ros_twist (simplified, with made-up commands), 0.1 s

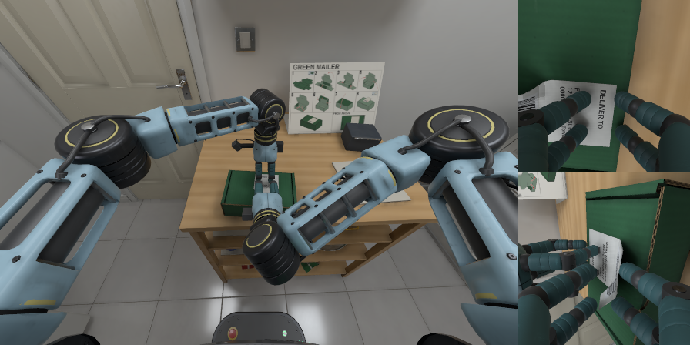R 414 -18 109, 85 0 -52, -52 0 -85, 21, tips 19 -15 131, 19 22 133, -19 15 131, -19 -15 131. L 512 -19 87, -1 0 -100, 100 0 -1, 20, tips 19 17 131, 19 -19 131, -19 -24 132, -19 20 131. Base. Head 0 47. Camera 133 0 500, 68 0 -73, 0 -100 0

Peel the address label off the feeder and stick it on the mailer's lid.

right_twist: {linear: {x: 0.055, y: -0.176, z: 0.066}, angular: {x: -0.05, y: 0.55, z: 0.25}}
right_gripper: {position: 0.014}
right_thumb: {thumb_x: 0.000, thumb_y: 0.000, thumb_z: 0.000}
right_index: {index_x: 0.000, index_y: -0.015, index_z: -0.009}
right_middle: {middle_x: 0.000, middle_y: 0.000, middle_z: 0.000}
right_ring: {ring_x: 0.000, ring_y: 0.000, ring_z: 0.000}
left_twist: {linear: {x: -0.001, y: 0.000, z: 0.020}, angular: {x: 0.00, y: 0.00, z: 0.00}}
left_gripper: {position: 0.023}
left_thumb: {thumb_x: 0.000, thumb_y: 0.000, thumb_z: 0.000}
left_index: {index_x: 0.000, index_y: 0.000, index_z: 0.000}
left_middle: {middle_x: 0.000, middle_y: 0.013, middle_z: -0.002}
left_ring: {ring_x: 0.000, ring_y: -0.011, ring_z: 0.004}
cmd_vel: {linear: {x: 0.000, y: 0.000}, angular: {z: 0.00}}
head: {pan: 0.00, tilt: 0.00}
